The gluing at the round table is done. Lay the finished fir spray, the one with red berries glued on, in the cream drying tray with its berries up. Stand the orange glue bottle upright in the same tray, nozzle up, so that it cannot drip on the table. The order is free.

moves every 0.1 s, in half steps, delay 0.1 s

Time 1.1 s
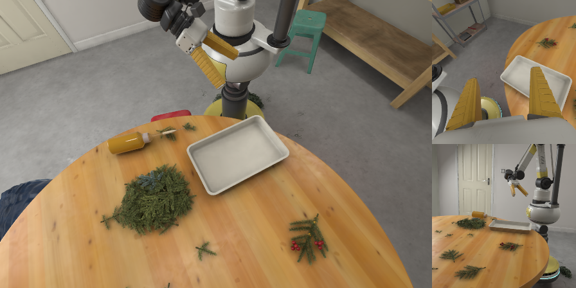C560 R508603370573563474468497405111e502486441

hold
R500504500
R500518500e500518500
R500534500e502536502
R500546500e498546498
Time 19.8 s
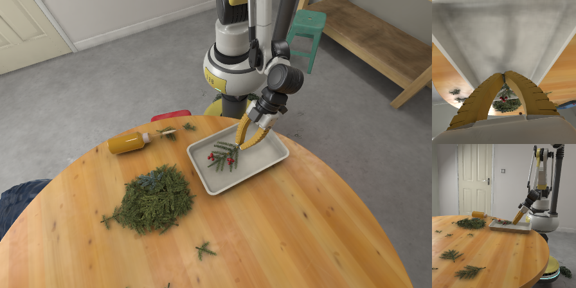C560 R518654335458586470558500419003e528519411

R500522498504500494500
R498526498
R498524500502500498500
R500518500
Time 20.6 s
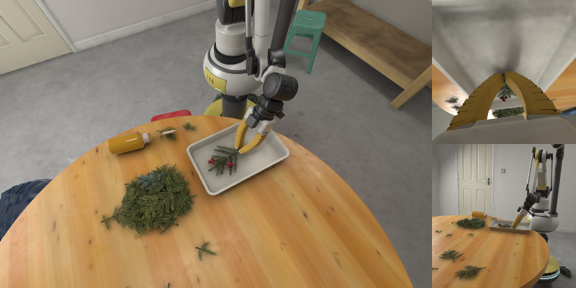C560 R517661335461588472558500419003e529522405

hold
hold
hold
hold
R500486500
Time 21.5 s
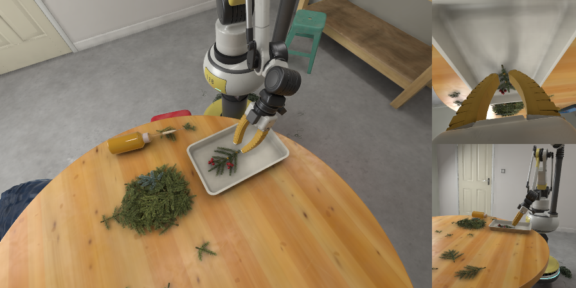C560 R517654335460588472558500418023e527518412

R458474503494504510512
R440476504492506512500
R428476503492506514525
R414478505494508514500
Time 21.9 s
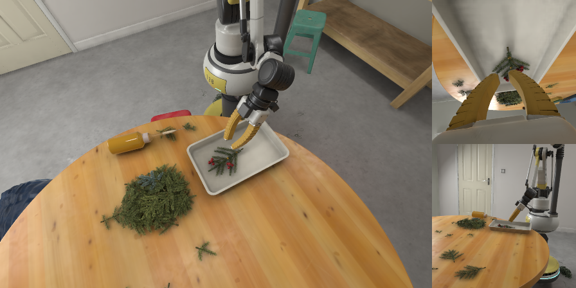C560 R505648336453583469555500416023e524516415

R402480507494510514538
R396482508494510514500
R396484506494510512523
R398486506496510510500
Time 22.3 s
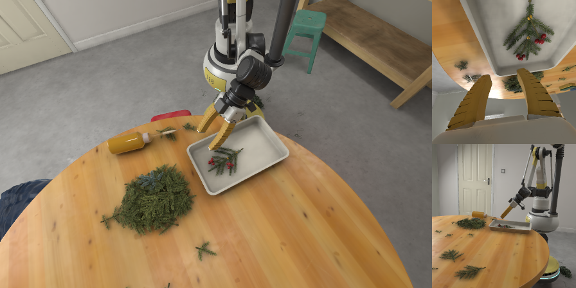C560 R483644337444577469548500412074e517515416

R394488508496510510513
R396490508496510510500
R394490510498510510513
R396490510498510508500
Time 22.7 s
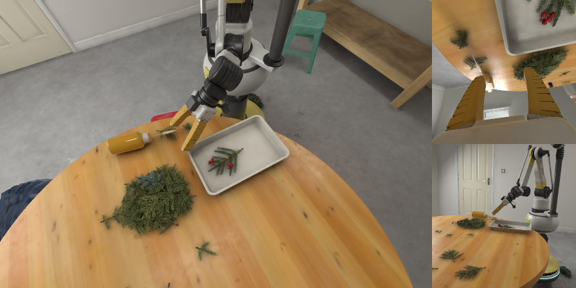C560 R459642339437573472542501409100e509515416

R398492510498512506500
R396494510498512504500
R398494510498510504500
R406496511498510504500
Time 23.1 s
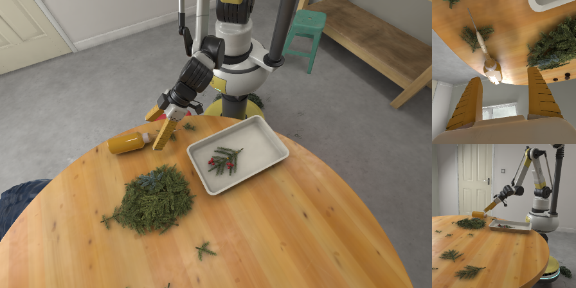C560 R437640341434571476535501406101e501516416

R416500507500508502500
R430506506500508500500
R446508506
R466516501500504500500
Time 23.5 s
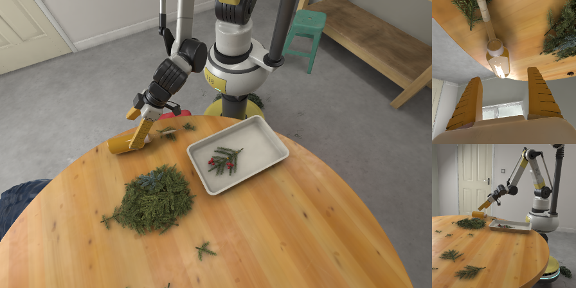C560 R421641343433571479530500404101e494518415

R482522499
R492516500
hold
R500500500
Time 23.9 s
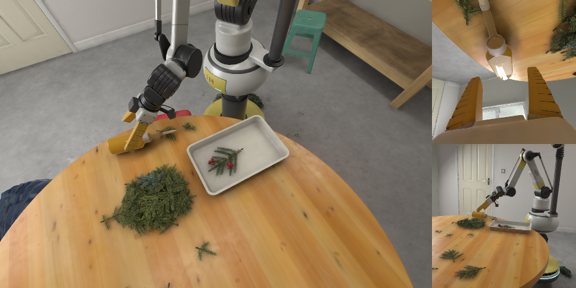C560 R418644343432571480528500404101e492520412

hold
hold
hold
R496514500
R492528500500502500500
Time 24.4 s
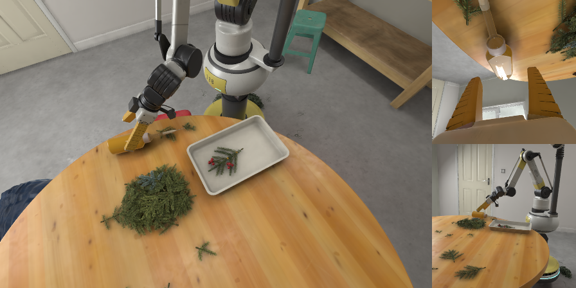C560 R418644343432571480528500404101e491521411

R488540500500504500500
R488542502
R490540500
R492538498
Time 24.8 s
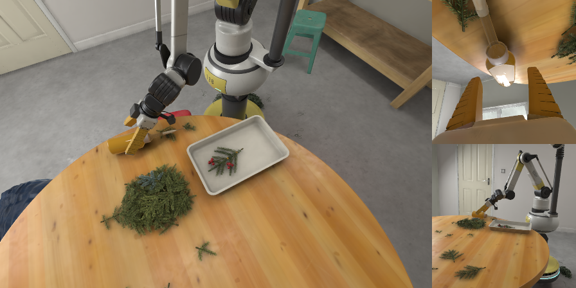C560 R416653343432571481527500404101e486527404

R494530498
R496520498
R498510500
hold
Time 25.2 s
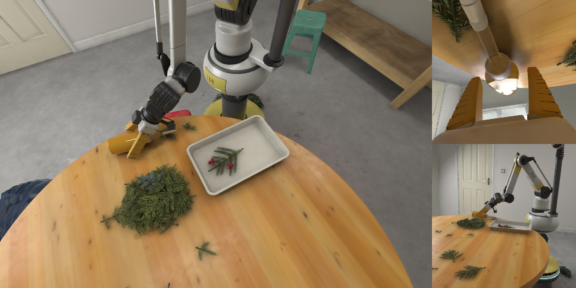C560 R415659342432571481527500404101e484531401

hold
R500500500500500500460
R500500500500500500460
R500500500500500500460
hold
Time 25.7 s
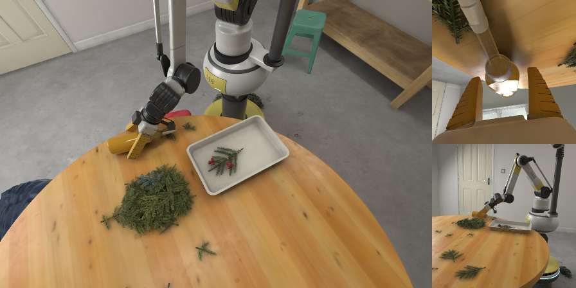C560 R414659342432571481527500404099e484531401

R500500500500500500460
R500500500500500500476
hold
hold
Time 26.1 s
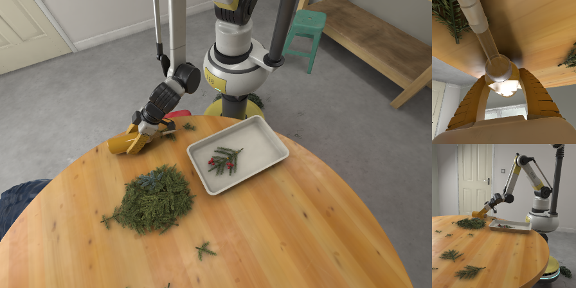C560 R414659342432571481527500404061e484531401

hold
hold
hold
hold
R500486500
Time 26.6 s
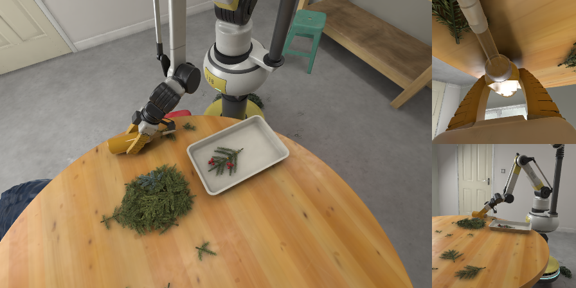C560 R415659342432571481527500404060e484531401

R502472500
R510462500498504498500
R522458499494506494500
R542456497492508488500
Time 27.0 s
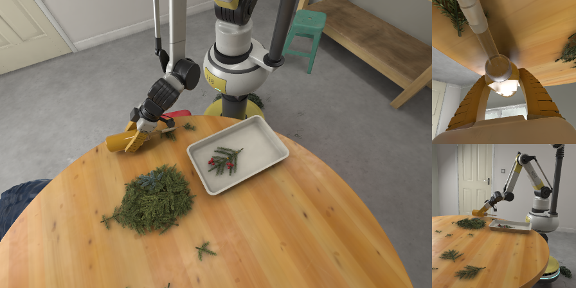C560 R416653342433572482525499403060e488525407

R560458496491510484500
R580462493489512480500
R594464491489514476500
R602472494489514472500
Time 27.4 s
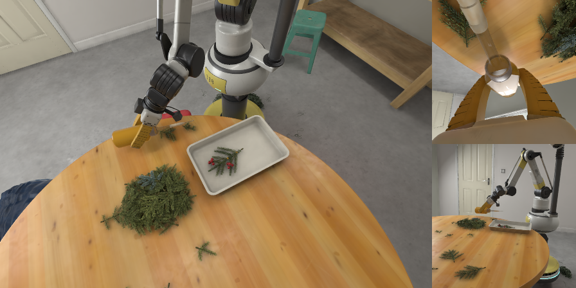C560 R431644341442579482515489402060e498517416

R606478492489512470500
R608484492489512468500
R610488492491512466500
R608490492491512464500
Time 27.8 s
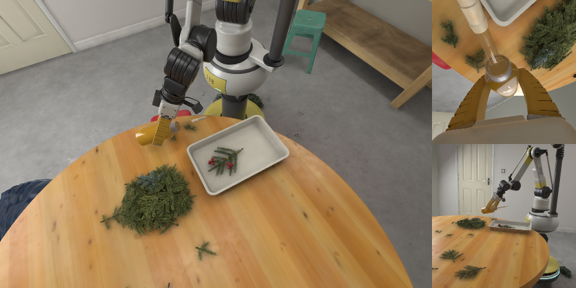C560 R454640340460590481501480402060e505511426

R604490492491512464500
R604490492491512464500
R600490491493510464500
R596490491493510464500
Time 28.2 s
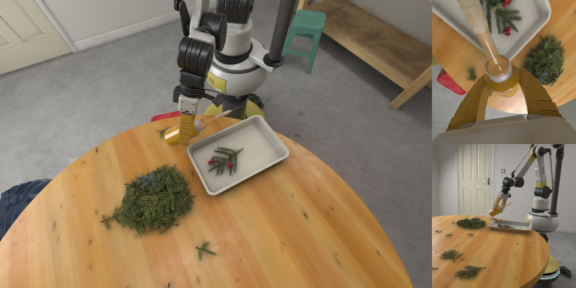C560 R478637338482596478486476404060e509509432

R596488491493510462500
R596488493495510462500
R590490493495510462500
R588490491495510462500
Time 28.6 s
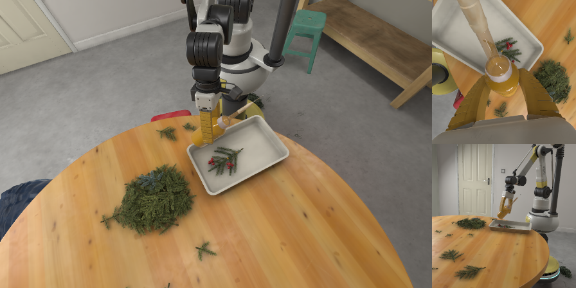C560 R498635337507597475472478406060e511508434

R586490491495508462500
R582492493495508462500
R580494493495508462500
R574498493495508462500
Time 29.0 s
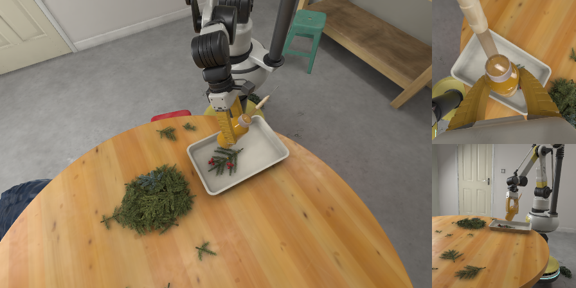C560 R517634335531590471460485409060e511509433

R570500492497508462500
R558502494497508466500
R548504496497506470500
R534506497497506476500
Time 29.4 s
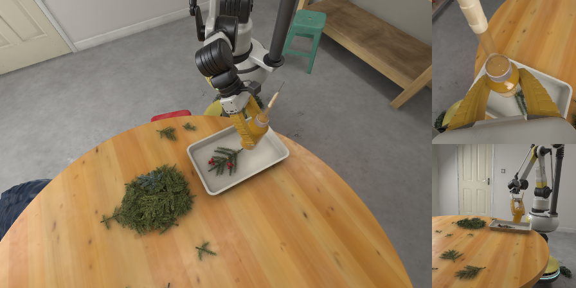C560 R531634334552579466452494412060e510511426

R524508497499504480500
R514518498500502486500
R506530498500502494500
R500534500
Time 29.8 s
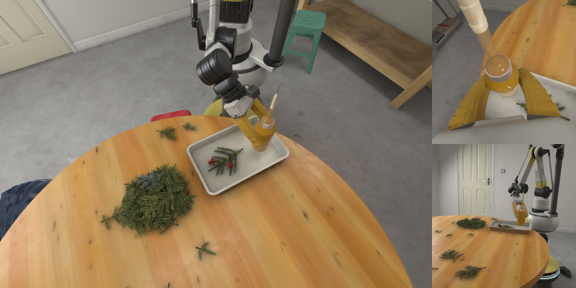C560 R536637334561571464449500414060e508514418

R500530502500500500500
R498518500
hold
hold
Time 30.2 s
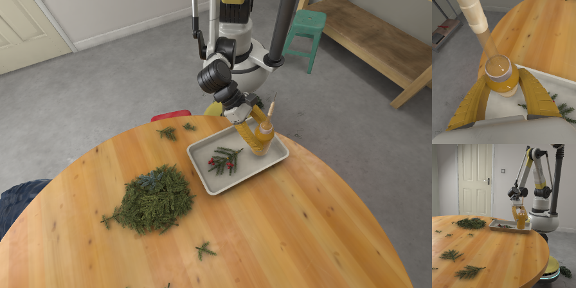C560 R536643334561571464449500414060e507517414

hold
R500500500
R500504500
R500508500
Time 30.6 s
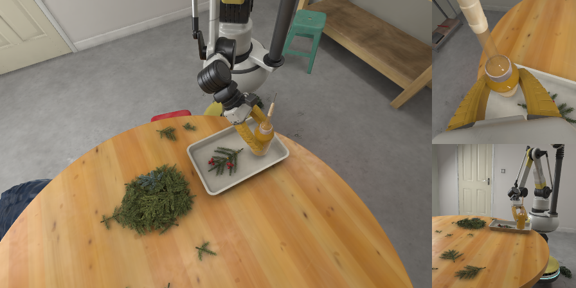C560 R536643334561571464449500414060e507517413

R500510500
R500508502
R500508502
R500510500
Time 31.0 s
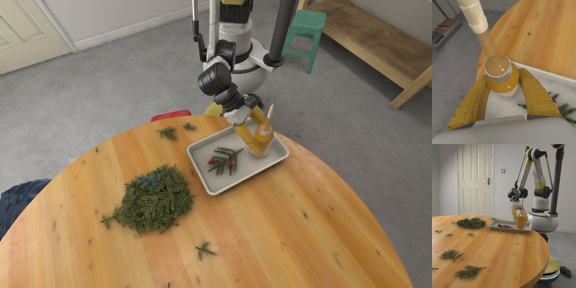C560 R536645334561571464449500414060e507518411

R500510500
R500510500
R500498500
hold
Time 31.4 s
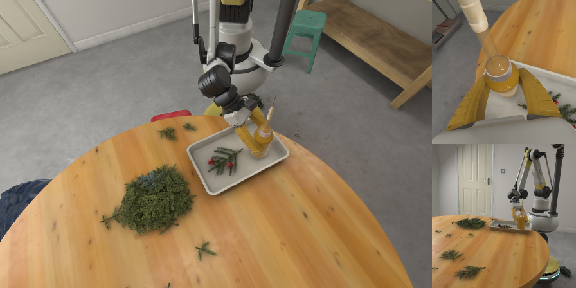C560 R536647334561571464449500414060e506519410

hold
hold
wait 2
R498498502
R498500502500500500529
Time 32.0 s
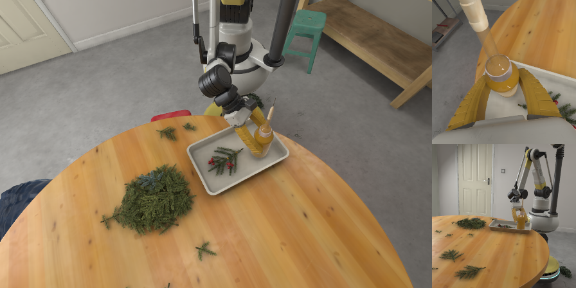C560 R536647334561571464449500414060e507519410

R500500500
hold
hold
hold
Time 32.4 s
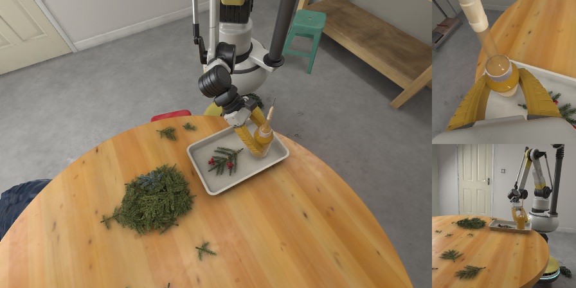C560 R536647334561571464449500414075e507519410

hold
hold
hold
R490492506
R480484511500500500507
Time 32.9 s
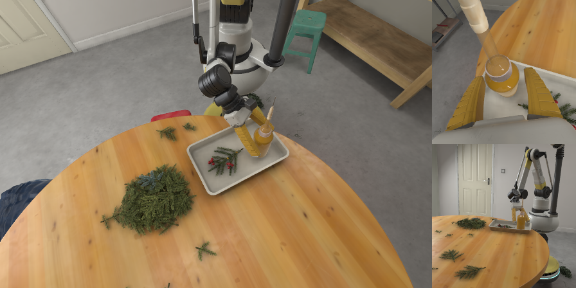C560 R536646334561571464449500414089e506518411

R471476519
R465470521500500500515
R459462525
R455454526500500500521
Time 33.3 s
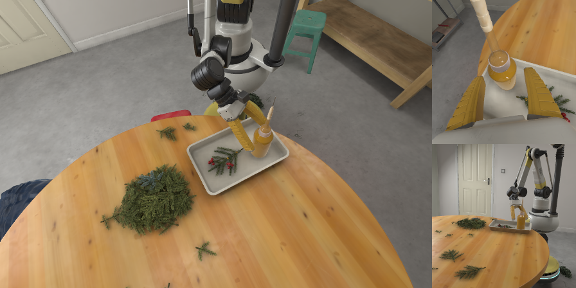C560 R529640338561571464449500414097e505514420

R459454527
R463456523
R471466517
R478474513
